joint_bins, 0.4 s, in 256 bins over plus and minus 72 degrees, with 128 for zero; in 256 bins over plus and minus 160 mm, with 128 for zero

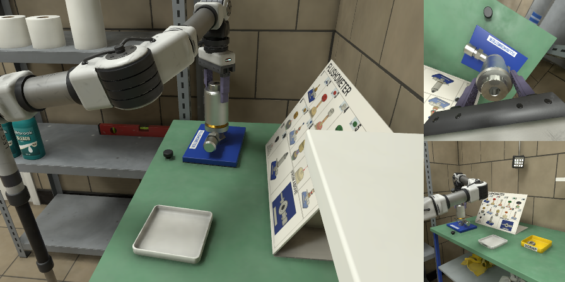R joints 12 100 -79 88 -80 100 -141, 704 297 166, 1 1 -100, -62 79 0, 68. Torso joints 565. Base. Camera 786 -557 477, -10 88 -47, 99 11 -1

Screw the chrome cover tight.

129 132 124 128 132 124 207 129 128 128 128 128
